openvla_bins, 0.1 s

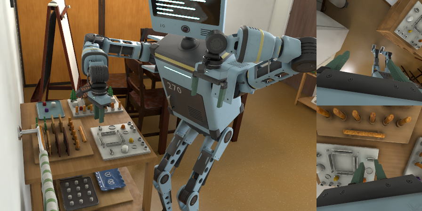R -262 56 1371, -8 90 43, -66 -37 65, 29. L 176 -27 1129, -8 90 43, -68 -37 64, 110. Base. Camera 740, 8 -90 -43

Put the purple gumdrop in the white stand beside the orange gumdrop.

107 121 137 128 128 128 67 128 128 128 128 128 128 255 128 128 128
